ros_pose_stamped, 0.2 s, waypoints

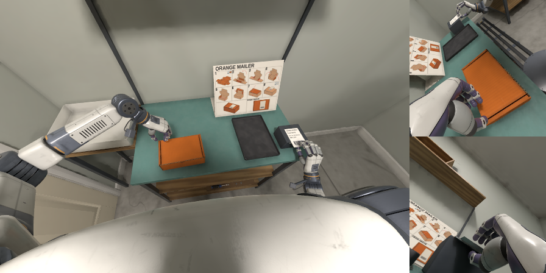R 383 -548 925, 100 -2 -7, 7 0 100, 22, tips 15 28 124, 21 65 125, 4 66 125, -12 66 121, -28 68 109. L 489 147 990, -1 20 -98, -4 98 20, 26, tips 15 -26 125, 21 -67 126, 4 -67 126, -12 -67 121, -27 -69 109. Base. Head -9 57. Camera 119 -10 1542, 53 -8 -84, -15 -99 0
right_pose: {position: {x: 0.3830, y: -0.5477, z: 0.9255}, orientation: {x: 0.523, y: 0.513, z: 0.475, w: 0.488}}
right_gripper: {position: 0.0218}
right_thumb: {thumb_x: 0.0149, thumb_y: 0.0284, thumb_z: 0.1241}
right_index: {index_x: 0.0207, index_y: 0.0649, index_z: 0.1253}
right_middle: {middle_x: 0.0040, middle_y: 0.0656, middle_z: 0.1251}
right_ring: {ring_x: -0.0123, ring_y: 0.0660, ring_z: 0.1213}
right_little: {little_x: -0.0275, little_y: 0.0682, little_z: 0.1092}
left_pose: {position: {x: 0.4889, y: 0.1467, z: 0.9897}, orientation: {x: 0.018, y: -0.995, z: -0.102, w: 0.002}}
left_gripper: {position: 0.0258}
left_thumb: {thumb_x: 0.0155, thumb_y: -0.0262, thumb_z: 0.1246}
left_index: {index_x: 0.0212, index_y: -0.0668, index_z: 0.1255}
left_middle: {middle_x: 0.0039, middle_y: -0.0672, middle_z: 0.1256}
left_ring: {ring_x: -0.0125, ring_y: -0.0674, ring_z: 0.1214}
left_little: {little_x: -0.0272, little_y: -0.0691, little_z: 0.1093}
base: {forward: 0.0000, left: 0.0000, turn_left: 0.000}
head: {pan: -0.151, tilt: 1.001}

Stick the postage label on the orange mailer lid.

right_pose: {position: {x: 0.3828, y: -0.5477, z: 0.9255}, orientation: {x: 0.523, y: 0.514, z: 0.474, w: 0.487}}
right_gripper: {position: 0.0137}
right_thumb: {thumb_x: 0.0149, thumb_y: 0.0324, thumb_z: 0.1241}
right_index: {index_x: 0.0207, index_y: 0.0599, index_z: 0.1253}
right_middle: {middle_x: 0.0040, middle_y: 0.0606, middle_z: 0.1251}
right_ring: {ring_x: -0.0123, ring_y: 0.0620, ring_z: 0.1213}
right_little: {little_x: -0.0275, little_y: 0.0632, little_z: 0.1092}
left_pose: {position: {x: 0.4888, y: 0.1468, z: 0.9897}, orientation: {x: 0.018, y: -0.995, z: -0.102, w: 0.002}}
left_gripper: {position: 0.0260}
left_thumb: {thumb_x: 0.0153, thumb_y: -0.0258, thumb_z: 0.1247}
left_index: {index_x: 0.0212, index_y: -0.0669, index_z: 0.1255}
left_middle: {middle_x: 0.0039, middle_y: -0.0673, middle_z: 0.1256}
left_ring: {ring_x: -0.0124, ring_y: -0.0678, ring_z: 0.1214}
left_little: {little_x: -0.0273, little_y: -0.0693, little_z: 0.1093}
base: {forward: 0.0000, left: -0.0001, turn_left: 0.000}
head: {pan: -0.150, tilt: 1.000}
